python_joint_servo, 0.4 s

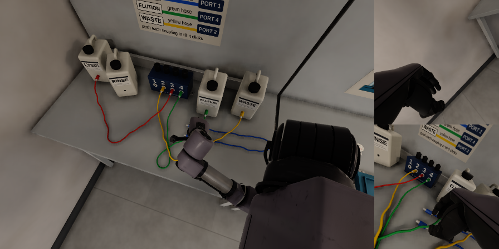R joints -20 -8 131 -44 -88 69, 299 -355 952, 16 -4 -99, 21 -98 7, 23, tips 15 28 124, 22 66 126, 5 66 125, -11 40 66, -27 37 59. L joints 10 15 125 0 -95 0, 480 372 1050, 4 25 -97, -100 -3 -5, 23, tips 15 -28 124, 22 -66 125, 5 -66 125, -11 -40 67, -27 -38 59. Torso joints 527. Base. Head -66 62. Camera 186 -59 1621, 19 -43 -88, -91 -41 0
right.servo_j([-0.355, -0.142, 2.291, -0.771, -1.537, 1.204])
right.gripper.move(0.023)
right.move_thumb(0.015, 0.028, 0.124)
right.move_index(0.022, 0.066, 0.126)
right.move_middle(0.005, 0.066, 0.125)
right.move_ring(-0.011, 0.040, 0.066)
right.move_little(-0.027, 0.037, 0.059)
left.servo_j([0.182, 0.260, 2.178, 0.000, -1.666, -0.001])
left.gripper.move(0.023)
left.move_thumb(0.015, -0.028, 0.124)
left.move_index(0.022, -0.066, 0.125)
left.move_middle(0.005, -0.066, 0.125)
left.move_ring(-0.011, -0.040, 0.067)
left.move_little(-0.027, -0.038, 0.059)
torso.move(0.527)
base.move(0.000, 0.000, 0.000)
head.move(-1.152, 1.083)

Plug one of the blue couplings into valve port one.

right.servo_j([-0.414, 0.199, 2.258, -0.512, -1.596, 1.435])
left.move_index(0.022, -0.067, 0.125)
left.move_ring(-0.011, -0.040, 0.066)
